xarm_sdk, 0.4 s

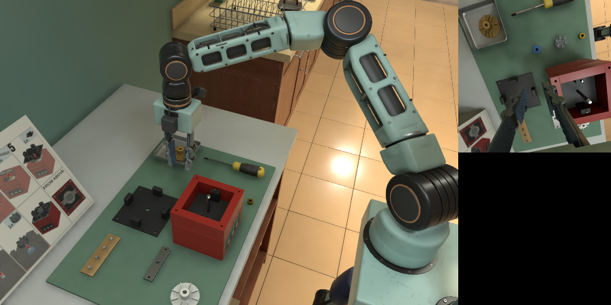R 571 -54 183, 1 -1 -100, -100 0 -1, 34. Base. Camera 223 575 855, 24 -70 -67, -93 -36 5
arm.set_servo_cartesian([571.4, -53.6, 183.1, -179.6, -0.3, -90.1])
arm.set_gripper_position(210)
base.move(0.0, 0.0, 0.0)

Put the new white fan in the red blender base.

arm.set_servo_cartesian([509.8, 61.4, 182.4, -180.1, 0.2, -90.0])
arm.set_gripper_position(213)
